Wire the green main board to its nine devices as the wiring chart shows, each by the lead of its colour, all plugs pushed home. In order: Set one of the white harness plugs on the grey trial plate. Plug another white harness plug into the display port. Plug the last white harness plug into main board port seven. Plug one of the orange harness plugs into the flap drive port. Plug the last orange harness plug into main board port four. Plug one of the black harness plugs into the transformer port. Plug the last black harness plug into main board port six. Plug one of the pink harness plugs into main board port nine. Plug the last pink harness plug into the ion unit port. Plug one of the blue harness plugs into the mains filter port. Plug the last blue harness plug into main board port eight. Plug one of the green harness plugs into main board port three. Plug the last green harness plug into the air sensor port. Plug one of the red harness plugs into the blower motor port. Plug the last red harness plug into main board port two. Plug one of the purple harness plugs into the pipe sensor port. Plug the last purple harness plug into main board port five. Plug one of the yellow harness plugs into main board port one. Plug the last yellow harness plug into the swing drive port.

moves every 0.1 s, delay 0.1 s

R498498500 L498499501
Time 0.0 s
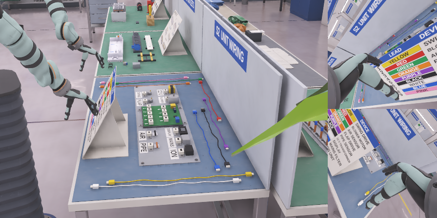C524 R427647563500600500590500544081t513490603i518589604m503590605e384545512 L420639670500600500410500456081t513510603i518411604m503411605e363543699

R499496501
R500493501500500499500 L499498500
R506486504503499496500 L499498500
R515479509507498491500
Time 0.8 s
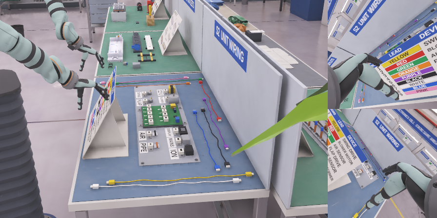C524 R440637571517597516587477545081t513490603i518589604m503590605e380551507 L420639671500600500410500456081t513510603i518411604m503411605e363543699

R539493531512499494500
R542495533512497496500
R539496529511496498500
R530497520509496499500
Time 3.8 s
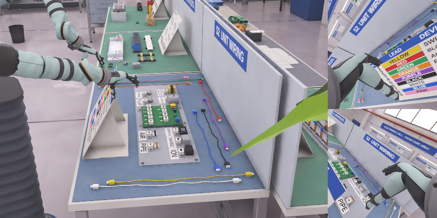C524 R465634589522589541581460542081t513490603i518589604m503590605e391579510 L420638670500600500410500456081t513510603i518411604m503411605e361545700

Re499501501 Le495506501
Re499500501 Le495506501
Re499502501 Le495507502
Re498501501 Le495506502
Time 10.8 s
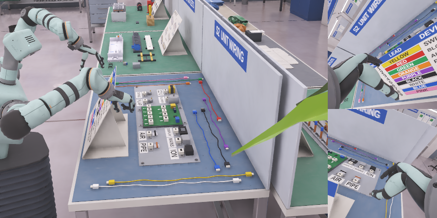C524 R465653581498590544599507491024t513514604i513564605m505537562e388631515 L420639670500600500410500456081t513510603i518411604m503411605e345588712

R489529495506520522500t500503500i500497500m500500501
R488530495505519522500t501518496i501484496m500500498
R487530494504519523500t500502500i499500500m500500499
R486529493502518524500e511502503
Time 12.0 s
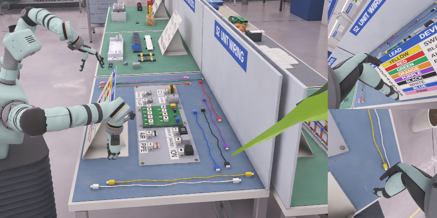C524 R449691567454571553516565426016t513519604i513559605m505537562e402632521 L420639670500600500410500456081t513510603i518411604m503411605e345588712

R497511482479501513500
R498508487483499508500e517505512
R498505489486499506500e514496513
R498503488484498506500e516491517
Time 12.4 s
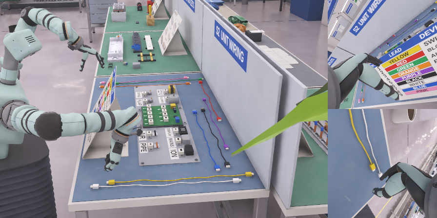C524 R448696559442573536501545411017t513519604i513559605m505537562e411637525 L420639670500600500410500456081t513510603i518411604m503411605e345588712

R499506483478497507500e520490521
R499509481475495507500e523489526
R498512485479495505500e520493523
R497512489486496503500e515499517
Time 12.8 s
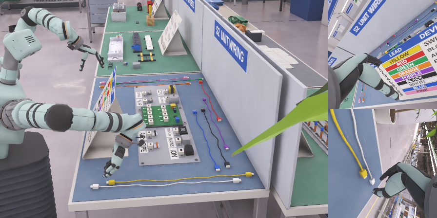C524 R447700551433573509502514401017t513519604i513559605m505537562e419633533 L420639670500600500410500456081t513510603i518411604m503411605e345588712

R496507494493498501500e509500510
R497502498497499500500
hold
hold
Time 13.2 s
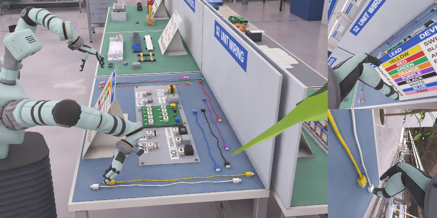C524 R447704547430572497505500400017t513519604i513559605m505537562e422632537 L420639670500600500410500456081t513510603i518411604m503411605e345588712

hold
R499498501
hold
hold
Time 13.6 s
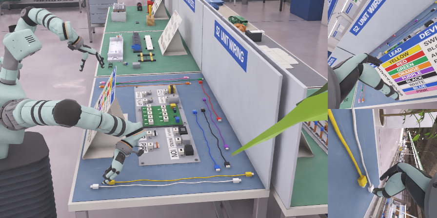C524 R447705547430572496505500400017t513519604i513559605m505537562e423633537 L420639670500600500410500456081t513510603i518411604m503411605e345588712

hold
hold
R498497500
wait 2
R498498500
R495497499500501500500
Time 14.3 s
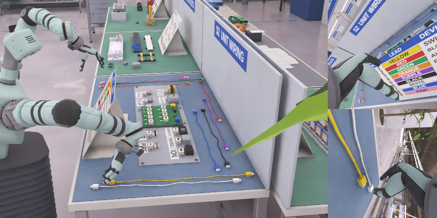C524 R447704547430572496505500400017t513519604i513559605m505537562e422632537 L420639670500600500410500456081t513510603i518411604m503411605e345588712

R491498498500502501500
R486503497500502501500
R482510497
R483514498500501500500
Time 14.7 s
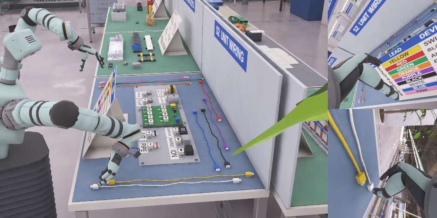C524 R443705546430571498503500400017t513519604i513559605m505537562e421633535 L420639670500600500410500456081t513510603i518411604m503411605e345588712

R487514499
R490511500
R492507501
R495503501
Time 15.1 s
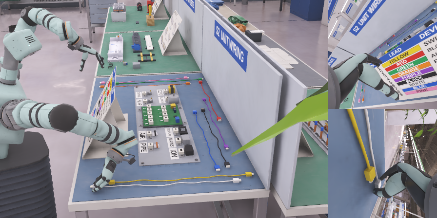C524 R438712546430571498503500400016t512519604i512559605m505537562e420635533 L420639671500600500410500456081t513510603i518411604m503411605e345588712

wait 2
Ri501499501
Rt502502501i501498501
Rt502504500i501496500
Rt501505500i501494500
Rt501506500
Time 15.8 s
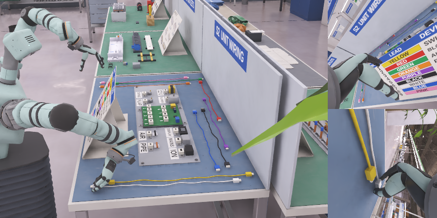C524 R438712546430571498503500400016t511520605i512560606m505537562e420635534 L420639671500600500410500456081t513510603i518411604m503411605e345588712

hold
Rt502505500i501493500
Rt502506500i501493500
Rt502506500i501492500
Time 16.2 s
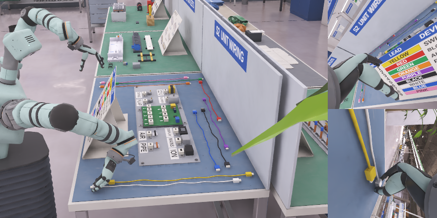C524 R438712546430571497503500400011t511524605i512559606m505537562e420635534 L420639671500600500410500456081t513510603i518411604m503411605e345588712

Rt501506499i501490499
Rt502507499i502489499
Rt501507500i502488499
Rt501503500i502487499
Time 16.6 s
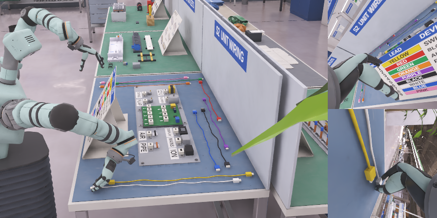C524 R438712546430571497503499400005t512530605i512557607m505537562e420635534 L420639671500600500410500456081t513510603i518411604m503411605e345588712

Rt501503499i502488497
Rt502507497i503484495m500500498
Rt502511495i503481493m500500497
hold
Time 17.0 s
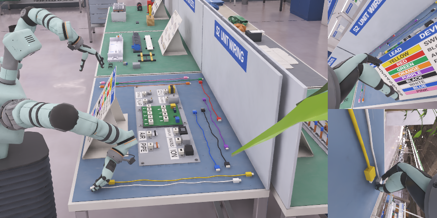C524 R438712546430571497503499400003t512531605i512556607m505537562e421635534 L420639671500600500410500456081t513510603i518411604m503411605e345588712

Rt502511496i504479494m500500497
Rm500500497
hold
R495502501m500500497
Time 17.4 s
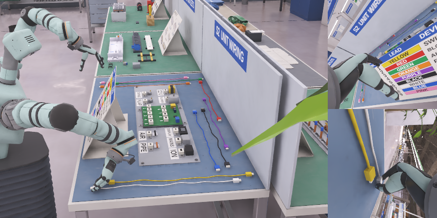C524 R438712546430571497503499400002t513533604i512556607m506537559e421635534 L420639671500600500410500456081t513510603i518411604m503411605e345588712

R496496501
R499486501503499499500
R511471503508493495500m500500498
R523461504513488491500i501484495m500500498
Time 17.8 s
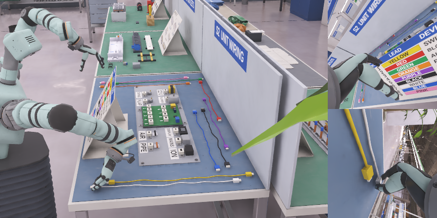C524 R438710546430571498504501400002t513531604i514554607m506537556e419634532 L421639670500600500410500456081t513510603i518411604m503411605e345588712

R534461504511486487500i501483495m500500498
R541463503506486484500t502514496m500501498
R536460498497483487500
R525456493490481492500i501484494
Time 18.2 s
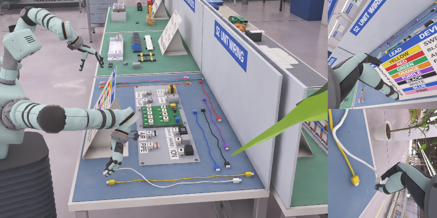C524 R452694547445583497525513404003t513530605i514553607m506537553e413633528 L420638670500600500410500456081t513510603i518411604m503411605e345588712

R513462491491482496500
R503474492496484499500
R499486495498491500500
R498494498499497500500
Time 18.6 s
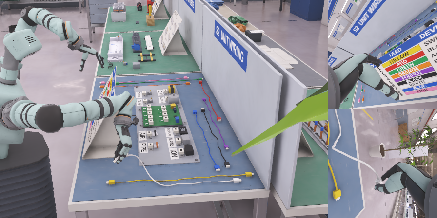C524 R460680543455586476550502413004t513529605i513552606m506538553e411632526 L420639671500600500410500456081t513510603i518411604m503411605e345588712

Rt502513495i502487496
Rt501510497i501490498
Rt501509497i501491498m500499501
Rt501510497m500499502
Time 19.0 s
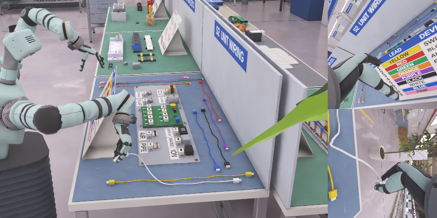C524 R460679542455586474552501415004t513529605i513553607m506538553e410633526 L420639670500600500410500456081t513510603i518411604m503411605e345588712

hold
R497497501m500500502
R497497501
hold
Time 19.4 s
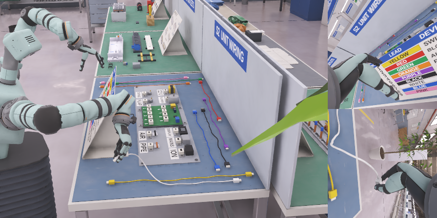C524 R460679542456586474552501415003t513529605i512553607m506537555e410633526 L420639670500600500410500456081t513510603i518411604m503411605e345588712

hold
hold
B502497501
B508490504
B515482508
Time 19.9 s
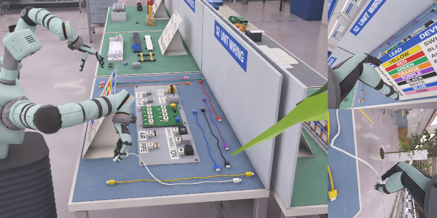C524 R460679542456586474552501415003t513529605i512553607m506537555e411633525 L420639671500600500410500455081t513510603i518411604m503411605e345588712

B522473511
B529465514
B534459517
B538454519
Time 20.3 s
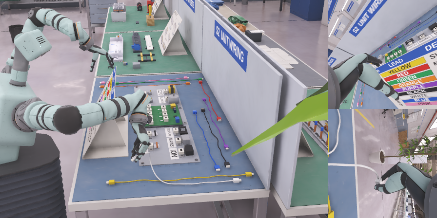C524 R479679541457586472555501417003t513529605i512553607m506537555e427632523 L435639668500600500412500452081t513510603i518411604m503411605e356588707

B540451520
B541451520
B540452519
B537455518
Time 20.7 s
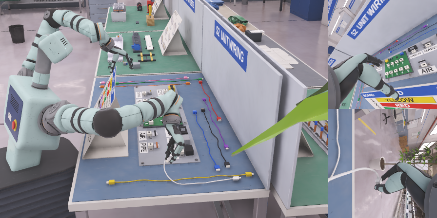C524 R510679540458586470560501420003t513529605i512553607m506537555e458633519 L457639663500600500415500447081t513510603i518411604m503411605e375588699

R496496501 B533460516
B528466514
B521474511
Rt500509497m500500501 B514483507
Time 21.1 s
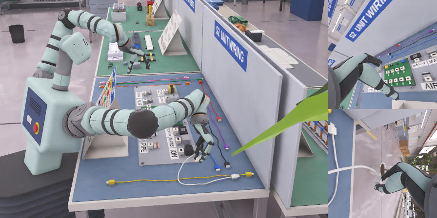C524 R534680541460586468564501423003t513529605i512553607m506537555e484633517 L475639662500600500418500443081t513510603i518411604m503411605e392588693

B507492503
hold
hold
hold
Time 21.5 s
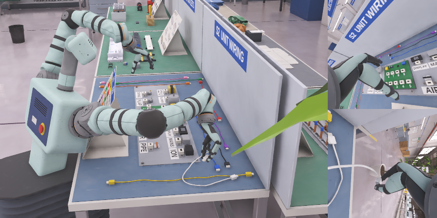C524 R537679542460586468564501424003t513529605i512553607m506537556e491633517 L478639662500600500418500442081t513510603i518411604m503411605e396588692

hold
hold
hold
hold
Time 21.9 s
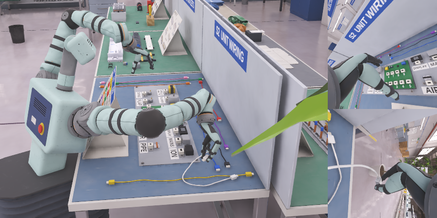C524 R538679541460586467565501424003t513529605i512553607m506537556e491633517 L478639662500600500418500442081t513510603i518411604m503411605e397588691

hold
hold
hold
hold
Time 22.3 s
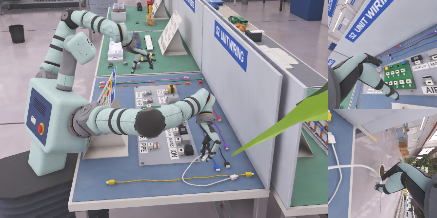C524 R537679541460586467565501424003t513529605i512553607m506537556e490633517 L478639662500600500418500442081t513510603i518411604m503411605e397588691

hold
hold
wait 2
R497494504501496501500
R497491510502491503500
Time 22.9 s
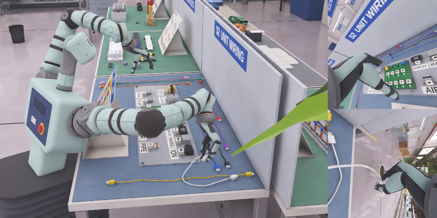C524 R537679542460586467565501424003t513529605i512553607m506537556e490633517 L478639662500600500418500442081t513510603i518411604m503411605e397588691

R496486521505483506500
R494483532508475509500
R492484537509472510500t501510497
R490486540509471509500t501512496i502489497m500500499
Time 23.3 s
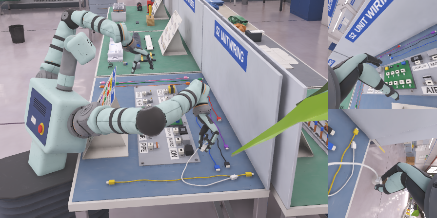C524 R536674552462585463584515447003t513529605i512553607m506537556e491631518 L478639662500600500418500442081t513510603i518411604m503411605e397588691

R489488542510471509500t501513496i502488497m500500498
R487491545510471508500t501514495i502487496
R486494548510471507500t501515495i502485495m500500498
R484496550511470507500i503484495
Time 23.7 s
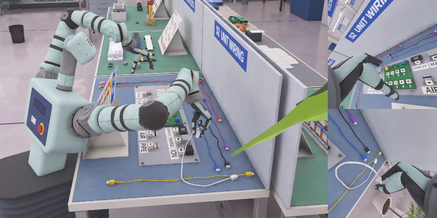C524 R532670571469585459595531491003t513530605i512553607m506537554e493629522 L478639662500600500418500442081t513510603i518411604m503411605e397588691

R482500553512470507500
R481504555512471506500m500501499e509492518
R479508556512471504500
R478511557513471503500
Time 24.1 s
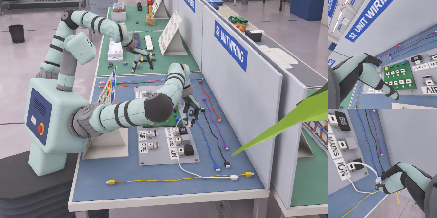C524 R525671594479589460585537538003t513530605i514553607m506538553e497625529 L478639662500600500418500442081t513510603i518411604m503411605e397588691

R478514557513470503500
R477517556513470503500
R478521554514470502500
R479524551514471501500
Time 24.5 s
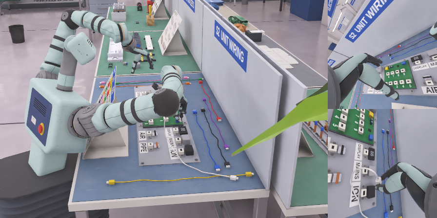C524 R516679619491595470557530577003t512530605i514553607m506538553e503625539 L478639662500600500418500442081t513510603i518411604m503411605e397588691

R480527548514471501500
R481530546514471501500
R484534542514471501500t503515495
R488536536513474502500e513531520
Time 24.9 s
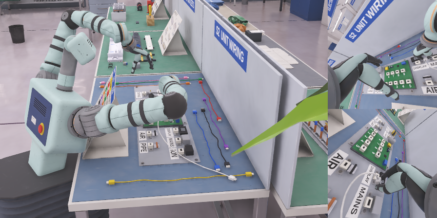C524 R508692641500599487517513598003t512530605i514553607m506538553e509633550 L478639662500600500418500442081t513510603i518411604m503411605e397588691

R494532524510481501500e509527515
R499526513507489500500e506523509
R499515506504495501500e503514505
R499506502
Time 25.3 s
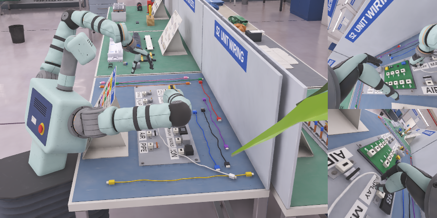C524 R507705651500600499491501600003t513530605i514553607m506538553e513644556 L478639662500600500418500442081t513510603i518411604m503411605e397588691

R499500501501500500500t503511496i500488496
Rt502508498i500490497m500499501
Rm500499502
hold
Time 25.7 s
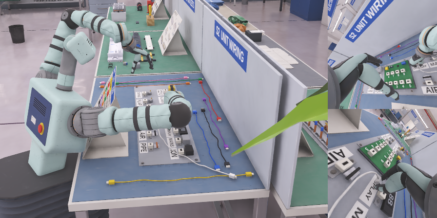C524 R507706651500600500491500600004t513530605i513554607m506538553e514645557 L478639662500600500418500442081t513510603i518411604m503411605e397588691

Rm500500502
hold
hold
hold
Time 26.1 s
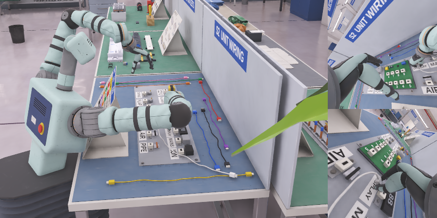C524 R507706651500600500491500600004t513529605i513553607m506537555e514645557 L478639662500600500418500442081t513510603i518411604m503411605e397588691

hold
R500500500
hold
hold
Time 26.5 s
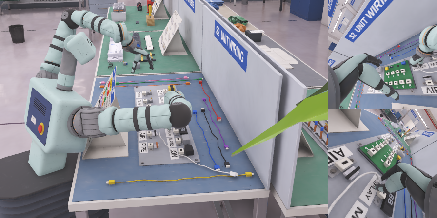C524 R507706651500600500491500600004t513529605i513553607m506537555e514645557 L478639662500600500418500442081t513510603i518411604m503411605e397588691

hold
hold
hold
R500501500
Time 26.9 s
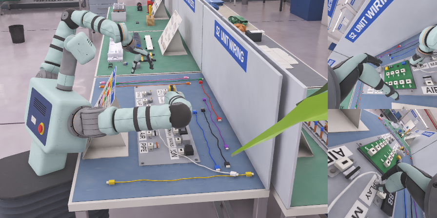C524 R507706651500600500491500600004t513529605i513553607m506537555e514646557 L478639662500600500418500442081t513510603i518411604m503411605e397588691

R503503500500500499500
R505502500
R507500501
R507497501
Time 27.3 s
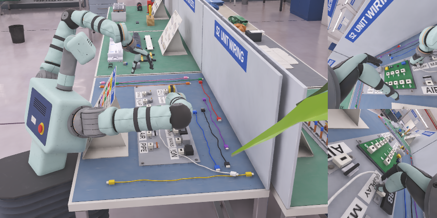C524 R509708651500600500491500600004t513529605i513553607m506537555e514646557 L478639662500600500418500442081t513510603i518411604m503411605e397588691

R507494501
R508495501t499511496i501490497
R509497501i501489497m500500499
R507498500t495513496i501488497
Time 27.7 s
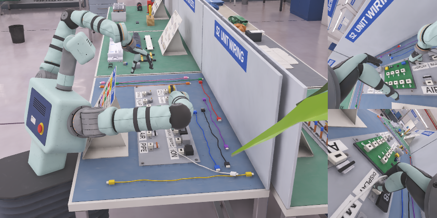C524 R512706652500600500491500600003t519529605i513552606m506537555e514647557 L478639662500600500418500442081t513510603i518411604m503411605e397588691

R507498500t493514495i502487496m500500498
Rt493513496i503484495
Rt493514495i503483494
R499497500t498508497
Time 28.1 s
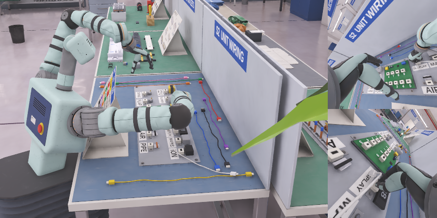C524 R515706652500600500491500600000t515536603i514544604m506537554e514647557 L478639662500600500418500442081t513510603i518411604m503411605e397588691

R498493500i501491496m500500499
R498493500t498498501i500500501m499499509
R498496500t498500501i500499501
Rt498501501i500498500
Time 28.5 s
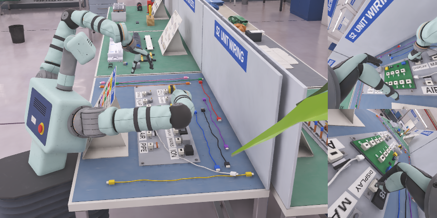C524 R515705652500600500491500600000t514535604i514545605m505536557e514646557 L478639662500600500418500442081t513510603i518411604m503411605e397588691

Rt499501500i500498499
Rt500498499i500501499
Rt500491500i500508500
Rt500485500i499514500
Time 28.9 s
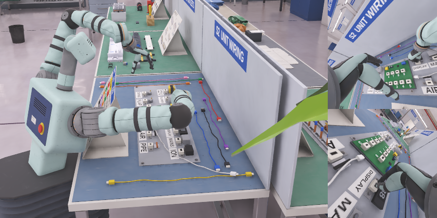C524 R515705652500600500491500600000t513534604i514545605m505536562e514646557 L478639662500600500418500442081t513510603i518411604m503411605e397588691

Rt500485500i499514500
Ri499510500
hold
hold
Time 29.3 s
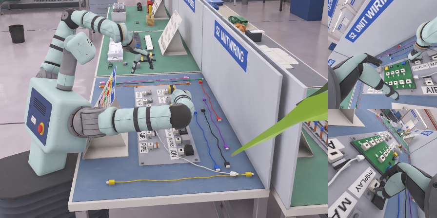C524 R515705652500600500491500600017t513519604i513560605m505536562e514646557 L478639662500600500418500442081t513510603i518411604m503411605e397588691

R499498500
R501488497500502500500
R505475492500504499500
R512465480500509498500
